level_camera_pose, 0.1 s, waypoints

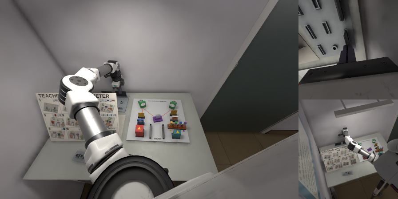R -227 583 608, 0 100 -1, 7 1 100, 3. Base. Head -20 48. Camera 653, 0 74 67, 100 0 0
R443646402500600499507501600003 B500500500 E500500

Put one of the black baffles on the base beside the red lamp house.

R443642402500600499507501600000
